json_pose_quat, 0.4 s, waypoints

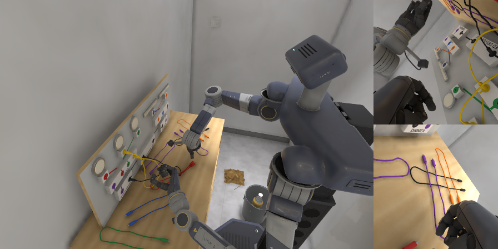R 424 -166 82, -15 -2 -99, 21 -98 -1, 11, tips 17 28 107, 18 65 107, 6 44 74, -10 40 66, -22 39 59. L 534 114 231, 95 -24 19, 24 97 0, 11, tips 17 -29 106, 18 -66 108, 7 -43 74, -10 -40 66, -21 -39 59. Base. Camera 302 626 878, 16 -79 -59, -98 -21 2
{"right": {"position": [0.424, -0.166, 0.082], "rotation": [0.004, 0.991, 0.106, -0.077], "gripper": 0.011, "thumb": [0.017, 0.028, 0.107], "index": [0.018, 0.065, 0.107], "middle": [0.006, 0.044, 0.074], "ring": [-0.010, 0.040, 0.066], "little": [-0.022, 0.039, 0.059]}, "left": {"position": [0.534, 0.114, 0.231], "rotation": [0.766, 0.078, 0.631, -0.095], "gripper": 0.011, "thumb": [0.017, -0.029, 0.106], "index": [0.018, -0.066, 0.108], "middle": [0.007, -0.043, 0.074], "ring": [-0.010, -0.040, 0.066], "little": [-0.021, -0.039, 0.059]}, "base": [0.000, 0.000, 0.000]}

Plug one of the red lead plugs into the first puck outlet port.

{"right": {"position": [0.423, -0.163, 0.055], "rotation": [0.007, 0.994, 0.089, -0.070], "gripper": 0.010, "thumb": [0.017, 0.029, 0.107], "little": [-0.021, 0.039, 0.059]}, "left": {"rotation": [0.764, 0.075, 0.634, -0.093], "gripper": 0.010, "thumb": [0.017, -0.029, 0.107]}}
